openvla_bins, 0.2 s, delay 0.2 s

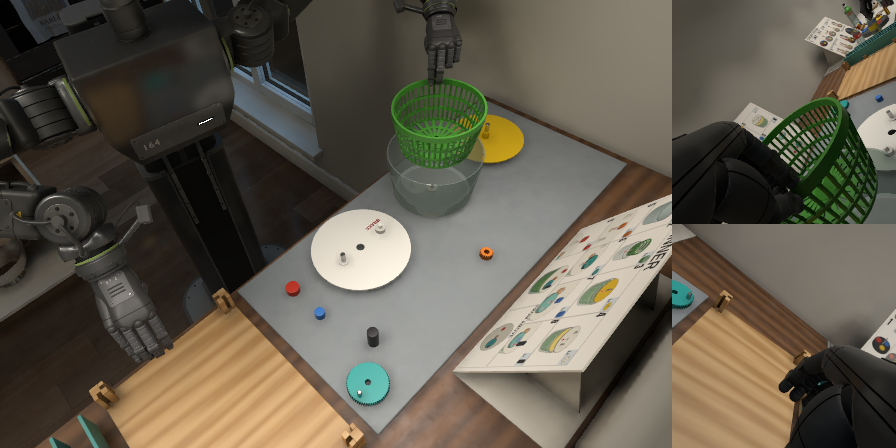R -266 153 702, 10 63 77, 53 62 -58, 59, tips 13 3 105, 18 75 106, 3 75 105, -10 76 102, -24 78 91. L 196 -287 938, 9 86 51, 6 -51 86, 0, tips 13 -34 103, 20 -44 106, 5 -44 105, -9 -35 47, -18 -35 43. Base. Camera 804, -10 -64 -77

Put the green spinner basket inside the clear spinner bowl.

128 128 128 128 128 128 188 128 128 128 128 128 128 128 128 128 128 128 128 128 128 128 130 133 136 136 127 128 0 128 128 128 128 128 128 128 128 128 128 128 128 128 127 128 128 128 128
